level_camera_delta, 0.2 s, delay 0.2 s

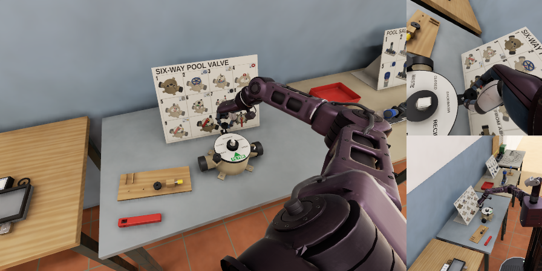R 77 517 514, 0 100 0, -92 0 39, 11, tips 13 22 104, 13 54 106, 6 38 52, -9 35 47, -18 35 43. Base. Camera 1462, 0 75 66, 100 0 0

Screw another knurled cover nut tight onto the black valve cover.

R501503501500500500489t501514496i502486496m500500500r500500500l500500500 B500500500
